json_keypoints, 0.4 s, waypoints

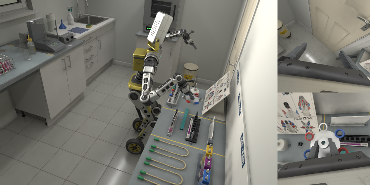R 421 -373 988, 67 5 -74, 8 -100 0, 31. L 432 474 1094, 66 26 -71, 37 -93 0, 110. Base. Camera 210 -1793 1886, -12 83 -55, 98 19 6
{"right": {"points": [341.5, -378.9, 1076.9, 419.4, -347.4, 987.4, 423.5, -398.5, 987.7]}, "left": {"points": [353.2, 442.9, 1178.4, 456.1, 414.0, 1093.6, 407.8, 534.7, 1093.5]}, "base": [0.0, 0.0, 0.000]}

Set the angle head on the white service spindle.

{"right": {"points": [371.0, -247.4, 1072.2, 444.9, -215.5, 982.7, 450.6, -234.6, 982.8]}, "left": {"points": [353.2, 443.3, 1178.5, 456.1, 414.2, 1093.7, 407.9, 534.9, 1093.5]}, "base": [-0.1, 0.0, 0.000]}
